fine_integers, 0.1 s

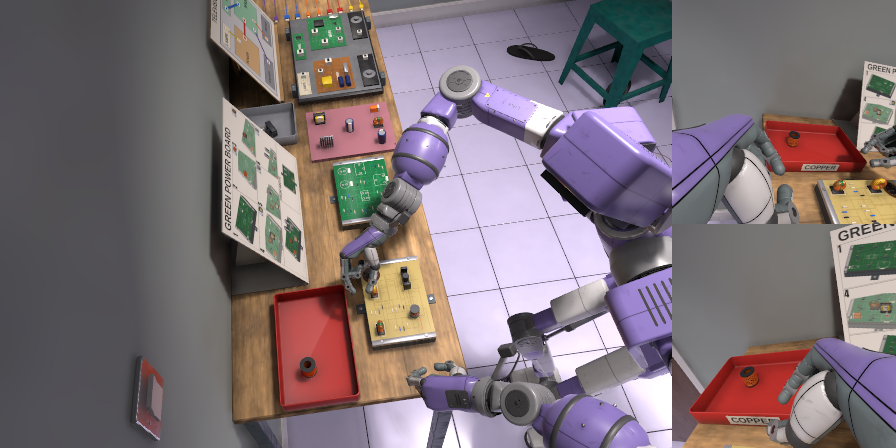R 588 -67 103, 7 74 -67, 100 -10 0, 10, tips 15 28 124, 16 63 125, 6 43 74, -10 40 65. L 483 155 157, 10 -69 -72, -99 -14 0, 5, tips 17 -33 107, 18 -61 108, 6 -44 74, -10 -40 66. Base. Camera 625 542 1197, 0 -59 -81, -99 12 -8
58792,-6729,10287,-18244,-16540,-8057,1031,1546,2782,12403,1572,6293,12484,631,4333,7352,-993,4024,6537,48345,15538,15655,19073,-16585,7765,492,1735,-3253,10656,1810,-6128,10785,605,-4363,7411,-965,-4019,6605,0,0,0

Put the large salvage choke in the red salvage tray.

56003,-9131,9495,-17355,-17126,-7671,1409,1490,2598,12446,1512,6724,12576,627,4339,7494,-993,4024,6671,48350,15541,15655,19085,-16588,7759,509,1735,-3249,10657,1800,-6147,10793,596,-4366,7353,-962,-4020,6595,-3,-5,0
